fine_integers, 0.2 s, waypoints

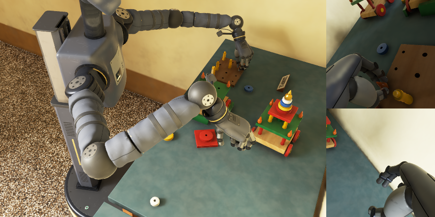R 559 -351 328, 0 0 -100, 100 0 0, 48, tips 15 16 124, 23 78 125, 6 79 125, -10 40 66, -21 39 59. L 636 396 38, 4 -6 -100, -51 85 -8, 8, tips 16 -36 123, 23 -59 125, 6 -58 125, -10 -40 60, -21 -40 54. Base. Camera 447 -990 1101, -10 69 -71, 99 15 0
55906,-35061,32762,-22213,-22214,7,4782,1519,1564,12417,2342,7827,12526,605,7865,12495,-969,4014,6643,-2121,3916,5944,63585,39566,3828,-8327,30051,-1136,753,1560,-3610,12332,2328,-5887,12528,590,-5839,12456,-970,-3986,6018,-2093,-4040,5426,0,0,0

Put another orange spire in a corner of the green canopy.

55898,-35057,32769,-22214,-22219,3,4796,1531,1551,12416,2339,7834,12524,602,7785,12544,-976,4087,6611,-2067,3916,5944,63501,39552,5510,-8313,30055,-1138,0,1616,-4141,12165,2264,-5479,12425,592,-5633,12372,-974,-3993,5802,-2091,-4011,5355,-5,0,-3
